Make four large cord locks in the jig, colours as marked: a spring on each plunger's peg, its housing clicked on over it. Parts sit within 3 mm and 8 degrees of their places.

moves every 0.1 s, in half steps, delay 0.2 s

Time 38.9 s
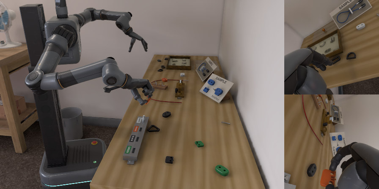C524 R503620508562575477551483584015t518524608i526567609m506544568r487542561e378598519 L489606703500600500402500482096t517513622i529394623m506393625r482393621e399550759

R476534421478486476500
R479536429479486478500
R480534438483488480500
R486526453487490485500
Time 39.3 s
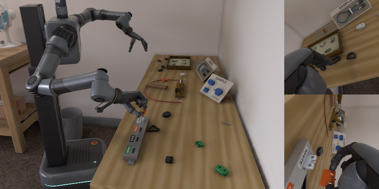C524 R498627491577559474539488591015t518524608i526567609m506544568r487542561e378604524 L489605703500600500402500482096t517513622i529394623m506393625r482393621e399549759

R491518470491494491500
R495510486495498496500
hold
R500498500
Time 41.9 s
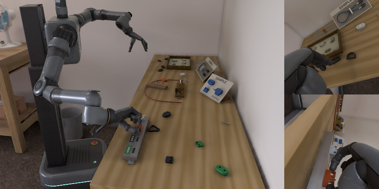C524 R495637484584551482530483594014t517524608i526567609m506544568r487542561e384608526 L489605703500600500402500482096t517513622i529394623m506393625r482393621e399549759

Rt500497500i500502500
Rt500497500i500503500
Ri500503500
Ri500503500m500500503r500499502
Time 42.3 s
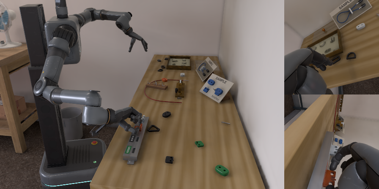C524 R495637484584551482530483594018t517522608i526569610m506544568r487542561e384608526 L489605703500600500402500482096t517513622i529394623m506393625r482393621e399549759

R500498500t500498500i500503499m500500505r500499504
R496490501m500500505r500499505
R491480504m500500504
R490468514501502502500e473488497
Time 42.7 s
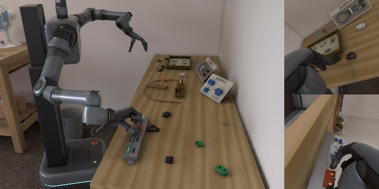C524 R495636484584551482530483594022t517520607i526573609m506544572r487540564e384608526 L489605703500600500402500482096t517513622i529394623m506393625r482393621e399549759

R493458527502504503500r500500501
R500454549505506507500
R509456567507508510500t501503500i500497500
R520460586509510513500t500508500i499492500
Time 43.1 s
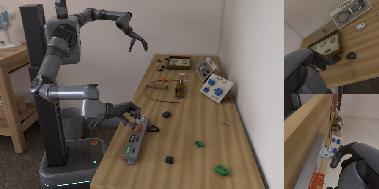C524 R493629488583553481533483593023t517519607i526574609m506544575r487540566e377606526 L489605703500600500402500482096t517513622i529394623m506393625r482393621e399549759

R528468598512512516500i499496500
R532476603512512516500t501506498i500495498m500500499r500500499
R531482606513512515500t500497500i500498500m500500501r500500501e494474482
R531486606513514515500t500501501i500496501e506480481
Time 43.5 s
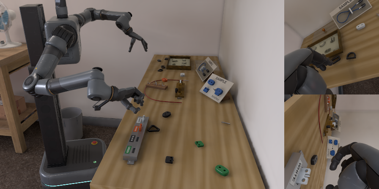C524 R498621507575563478542480589013t517526607i526568609m506544575r487540566e372602525 L489605703500600500402500482096t517513622i529394623m506393625r482393621e399549759

R531490606513514515500t500500501i500497501m500500501r500500501e522496489
R531492606513514515500t500503500i500496500e538516498
R532494603512514516500t500504500e551530506
R532496603512516516500t500503499i500497499m500500499r500500499e562540515
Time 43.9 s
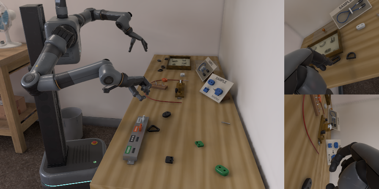C524 R504619530565573478553478582011t518527608i526564609m506544575r487540567e376601522 L489605703500600500402500482096t517513622i529394623m506393625r482393621e399549759

R532498603513516515500t501511496i499489495m500500497r500500497e570542522
R532500603513514515500t500501500i500500501m500500499r500500499e577540526
R532500603513514515500t500504499i500497499m500500499r500500499e583538530
R532504603513514515500t499496502i500506503m500500502r500500502e584534536
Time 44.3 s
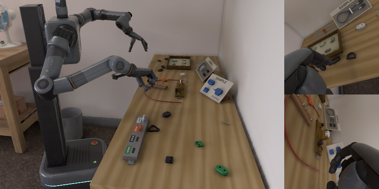C524 R511618554553582479564478573000t518534606i525556606m506544574r487540565e391610526 L489605703500600500402500482096t517513622i529394623m506393625r482393621e399549759

R532508603512514516500r500500501e586530542
R532512603512514516500m500500501e585526550
R532518603513514515500
R532526600513512515500
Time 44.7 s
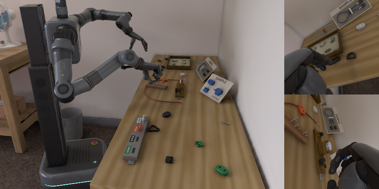C524 R517620577540590481574480564004t517531607i525561609m506544575r487540567e410616535 L489605703500600500402500482096t517513622i529394623m506393625r482393621e399549759

R529534595512512513500
R526538585511512512500
R523538574510510510500
R517530554507506507500
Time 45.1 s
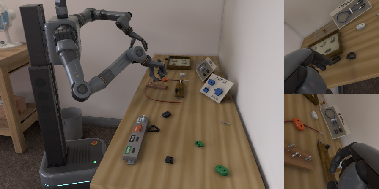C524 R524626598528595486582484555005t517531608i525562609m506544575r487540567e424620549 L489605703500600500402500482096t517513622i529394623m506393625r482393621e399549759

R510520535503504505500
R504510517502502503500
hold
hold
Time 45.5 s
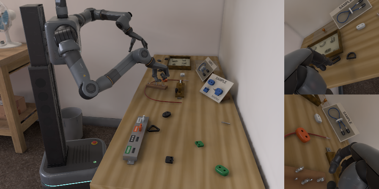C524 R527632609522597489585486550006t517531608i525562609m506544575r487540567e428622555 L489605703500600500402500482096t517513622i529394623m506393625r482393621e399549759

hold
hold
R502506499
R502514499
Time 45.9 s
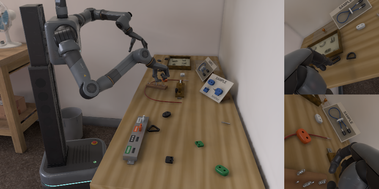C524 R527632609522597489585486550006t517531608i525562609m506544575r487540567e428622555 L489605703500600500402500482096t517513622i529394623m506393625r482393621e399549759

R503520500
R504524499502500499500
R503520498
R502514499
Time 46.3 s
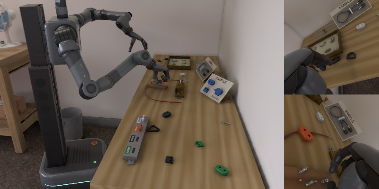C524 R528636609522597490585486550006t517531608i525562609m506544575r487540567e427622555 L489605703500600500402500482096t517513622i529394623m506393625r482393621e399549759

R502510499
R502506499
R500502500
hold
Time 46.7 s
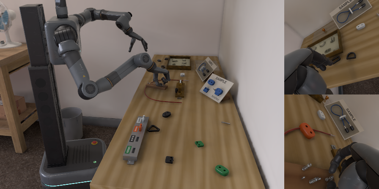C524 R528639609522597490585486550006t517531608i525562609m506544575r487540567e426622555 L489605703500600500402500482096t517513622i529394623m506393625r482393621e399549759

Rt500505500i500497500
Rt500507500i499495500
R500500500i499495500
Ri499495500
Rt500502500i499495500
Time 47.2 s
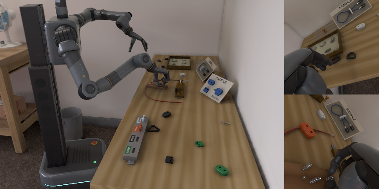C524 R528639609522597490585486550000t517535608i525558609m506544575r487540567e426622555 L489605703500600500402500482096t517513622i529394623m506393625r482393621e399549759

Rt500502500i499494500
Rt501500499i500498498m500500499
Rm500500497r500500497
hold
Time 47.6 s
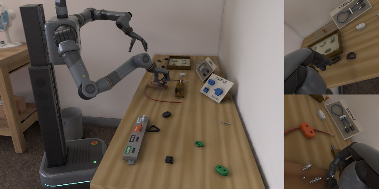C524 R528639609522597490585486550000t517537608i524553610m506544575r487540567e426622555 L489605703500600500402500482096t517513622i529394623m506393625r482393621e399549759

Rt501504499i500497499m500500497r500500497
Rt500504499m500500497r500501498
Rr500501498
Rm500500498
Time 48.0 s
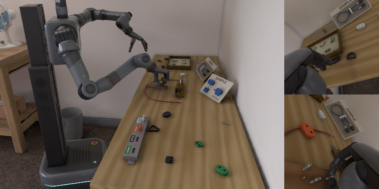C524 R528639609522597490585486550000t518537607i525554609m506544571r487540563e426622555 L489605703500600500402500482096t517513622i529394623m506393625r482393621e399549759

hold
R499492498
R498480494
R496466483499502498500
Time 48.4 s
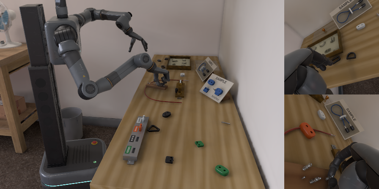C524 R528639609522597490585486550000t517538607i525553609m506544569r487541562e426622555 L489605703500600500402500482096t517513622i529394623m506393625r482393621e399549759

R492454469500506500500
R486448449500508500500
R480446434500510500500
R477450420498512501500
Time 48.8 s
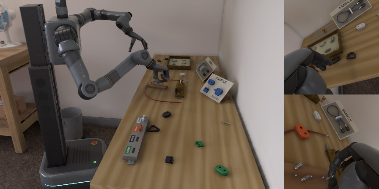C524 R527630604522597490587485548000t517538607i525553609m506544569r487541562e426621552 L489605703500600500402500482096t517513622i529394623m506393625r482393621e399549759

R476458414498512501500
R474470408500512500500
R473478404500514500500
R473486404498516501500
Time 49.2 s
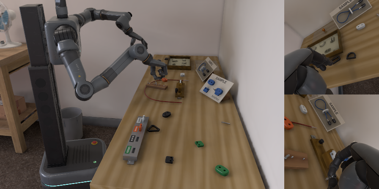C524 R522620586521597487590485540000t517538607i525553609m506544569r487541562e420620544 L489605703500600500402500482096t517513622i529394623m506393625r482393621e399549759

R475490403498516501500
R473496401498514501500
R472498402500514500500
R472500402500514500500
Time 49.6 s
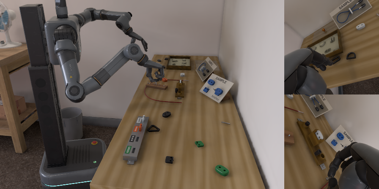C524 R516618564519597485594486529000t517538607i525553609m506544569r487541562e410619538 L489605703500600500402500482096t517513622i529394623m506393625r482393621e399549759

R473502401498516501500
R473504401498516501500
R473506401500514500500
R472512402500514500500
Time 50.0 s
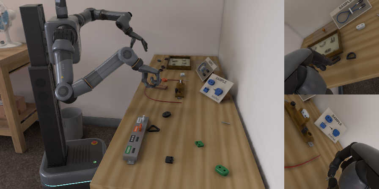C524 R510618542517597483597486519000t517538607i524553609m506544569r487541562e401617535 L489605703500600500402500482096t517513622i529394623m506393625r482393621e399549759

R473518404498514501500
R474526405498514501500
R477532409500514500500
R478536417500514500500
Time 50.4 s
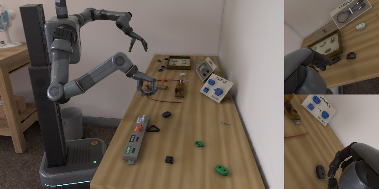C524 R504621521515597481599486508000t517538607i524553609m506544569r487541562e393616534 L489605703500600500402500482096t517513622i529394623m506393625r482393621e399549759

R480534431497512500500
R486526449497508500500
R491518467500504500500
R497510485500502500500
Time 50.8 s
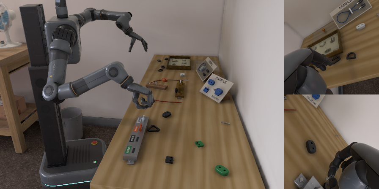C524 R499629504513597479599486499000t517538607i524553609m506544569r487541562e389616534 L489605703500600500402500482096t517513622i529394623m506393625r482393621e399549759

hold
R498500501
hold
hold
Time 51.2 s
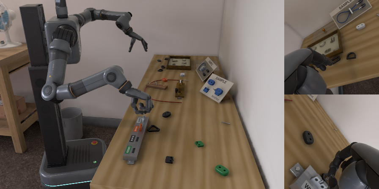C524 R499630501513597479599486498000t517538607i524553609m506544569r487541562e389616534 L489605703500600500402500482096t517513622i529394623m506393625r482393621e399549759

hold
R500502500
R501504502
R501508502
R502510499
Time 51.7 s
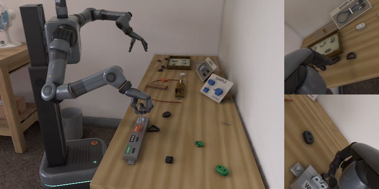C524 R498631501513597479599486498000t517538607i524553609m506544569r487541562e389616534 L489605703500600500402500482096t517513622i529394623m506393625r482393621e399549759

R502508499
R500504500
R500502500
R500502500
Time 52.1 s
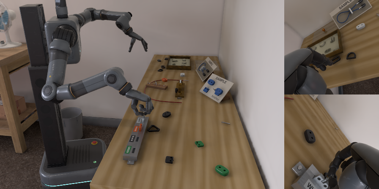C524 R499633501513597479599486498000t517538607i524553609m506544569r487541562e389617535 L489605703500600500402500482096t517513622i529394623m506393625r482393621e399549759

R500504500
R500506500
R500506500
R498506501
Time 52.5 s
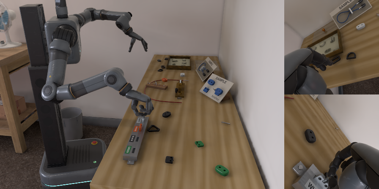C524 R499633501513597479599486498000t517538607i524553609m506544569r487541562e388617535 L489605703500600500402500482096t517513622i529394623m506393625r482393621e399549759

R498506501
R500502500
R500500500
hold
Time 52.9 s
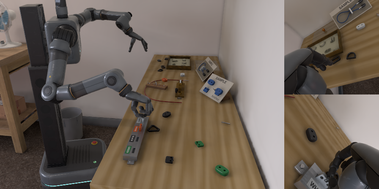C524 R499634501513597479599486498000t517538607i524553609m506544569r487541562e388617535 L489605703500600500402500482096t517513622i529394623m506393625r482393621e399549759

hold
hold
hold
hold
Rt501502499i500498499
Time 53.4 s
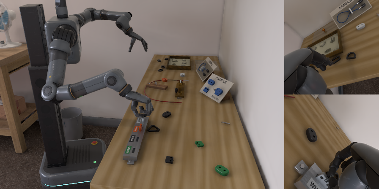C524 R499634501513597479599486498000t517538607i524553609m506544569r487541562e388617535 L489605703500600500402500482096t517513622i529394623m506393625r482393621e399549759

Rt500501500i500499500
Rt500499500i500501500
Rt500498500
Rt500498500i500502500
Rt500497500i500503500
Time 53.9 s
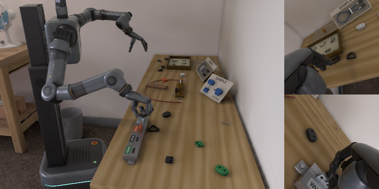C524 R499634501513597479599486498000t516537607i525555609m506544569r487541562e388617535 L489605703500600500402500482096t517513622i529394623m506393625r482393621e399549759

Rt500495500i500506500m500500501r500500501
Rt501494500m500500503r500499503
Rt501495501m500500504r500499504
Rm500500504
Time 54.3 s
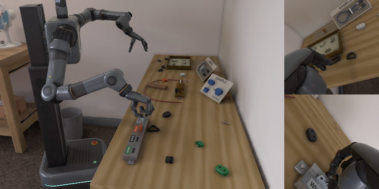C524 R499634501513597479599486498003t517532607i525560609m506544570r487541563e388617535 L489605703500600500402500482096t517513622i529394623m506393625r482393621e399549759

R500498500t500500501m500500503r500500502
R500490500t500502500
R500478503
R499466513
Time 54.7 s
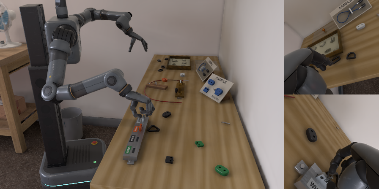C524 R499634501513597479599486498005t517530608i525561609m506544574r487540566e388617535 L489605703500600500402500482096t517513622i529394623m506393625r482393621e399549759

R501458526500496500500
R505456545500494500500
R509458565500492500500t500499500i500501500
R515466583500488500500
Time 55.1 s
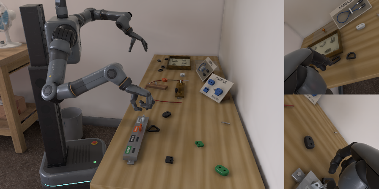C524 R499625507514597479599486500004t517532608i525561609m506544574r487540566e389616534 L489605703500600500402500482096t517513622i529394623m506393625r482393621e399549759

R517474596500486500500
R518480600500486500500
R519486602501484502500
R520490604501484502500
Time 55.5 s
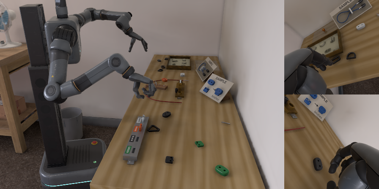C524 R503619527516597480599486510005t517531608i525562609m506544574r487540566e393617534 L489605703500600500402500482096t517513622i529394623m506393625r482393621e399549759

R519494602500484500500
R517498603502484499500
R518498605502486499500
R520500604502486499500
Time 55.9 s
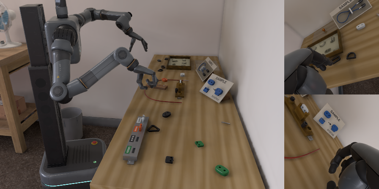C524 R507617550518597483597486522005t517531608i525562609m506544574r487540566e400618535 L489605703500600500402500482096t517513622i529394623m506393625r482393621e399549759

R519502602501484502500
R519504602501484502500
R519506602502486499500
R519512602502486499500
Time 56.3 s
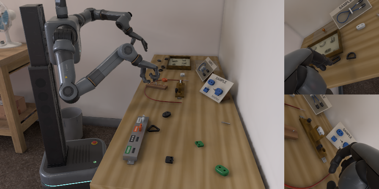C524 R511618572519597485594487532005t517531608i525562609m506544574r487540566e410619539 L489605703500600500402500482096t517513622i529394623m506393625r482393621e399549759

R518520600500484500500
R518528598502486499500
R517536593502486499500
R513540584501488502500
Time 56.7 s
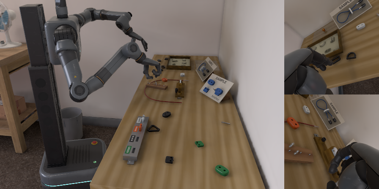C524 R515622595521597487590486542005t517531608i525562609m506544574r487540566e419620545 L489605703500600500402500482096t517513622i529394623m506393625r482393621e399549759

R511540571502490499500
R509532550502492499500
R506522533500494500500
R503510518
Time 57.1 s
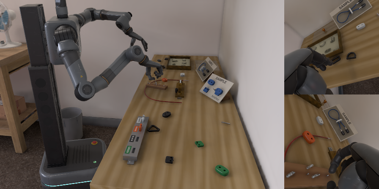C524 R518630610522597489586486549005t517531608i525562609m506544574r487540566e423622552 L489606703500600500402500482096t517513622i529394623m506393625r482393621e399549759

R501504504
hold
hold
hold
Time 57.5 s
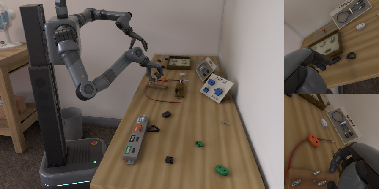C524 R518631613522597489585486550005t517531608i525562609m506544574r487540566e424622553 L489605703500600500402500482096t517513622i529394623m506393625r482393621e399549759

hold
R499494506
R498488511
R497490520
R497496524502500499500
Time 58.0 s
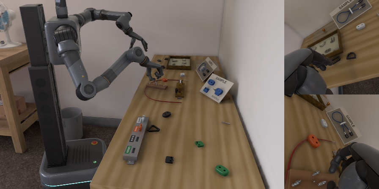C524 R518630614522597489586486550005t517531608i525562609m506544574r487540566e424622553 L489605703500600500402500482096t517513622i529394623m506393625r482393621e399549759

R498504521
R499510516
R499508508
hold
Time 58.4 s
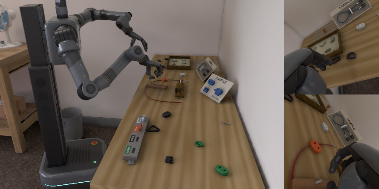C524 R517631618522597490585485550005t517531608i525562609m506544574r487540566e425623556 L489605703500600500402500482096t517513622i529394623m506393625r482393621e399549759

hold
hold
R494492499
R486486500
R474488501
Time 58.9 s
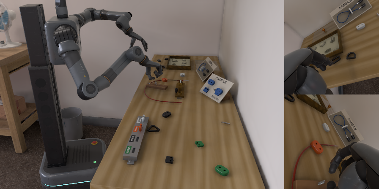C524 R517631619523597490585485550005t517531608i525562609m506544574r487540566e425623556 L489605703500600500402500482096t517513622i529394623m506393625r482393621e399549759

R464492501
R461498501
R461504501
R470512499
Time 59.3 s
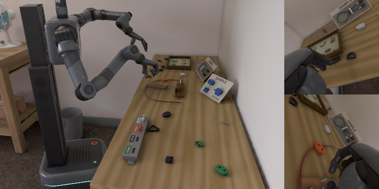C524 R510629619523597490585485550005t517531608i525562609m506544574r487540566e421624555 L489605703500600500402500482096t517513622i529394623m506393625r482393621e399549759

R480514500
R491510501
hold
hold
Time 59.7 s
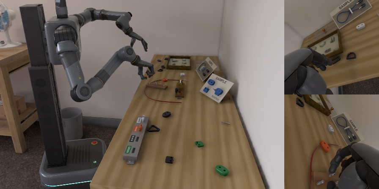C524 R505631619523597490585485550005t517531608i525562609m506544574r487540566e417625553 L489605703500600500402500482096t517513622i529394623m506393625r482393621e399549759

hold
R500506497
R502514499
R503522498
R503524498
